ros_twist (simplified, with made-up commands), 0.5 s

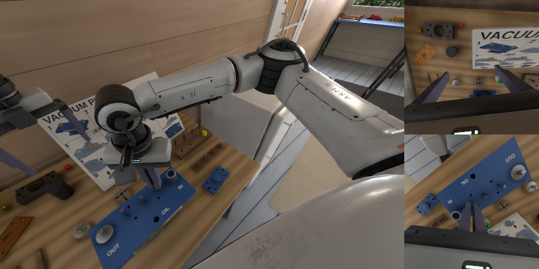R 371 7 913, 0 1 -100, 37 93 1, 6. L 539 221 979, 0 0 -100, 53 -85 0, 128. Base. Camera 143 -34 1310, 63 -29 -72, -42 -91 0

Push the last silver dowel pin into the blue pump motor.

right_twist: {linear: {x: -0.001, y: 0.000, z: 0.002}, angular: {x: 0.00, y: 0.00, z: 0.00}}
right_gripper: {position: 0.018}
left_twist: {linear: {x: 0.000, y: 0.000, z: 0.000}, angular: {x: 0.00, y: 0.00, z: 0.00}}
left_gripper: {position: 0.128}
cmd_vel: {linear: {x: 0.000, y: 0.000}, angular: {z: 0.000}}
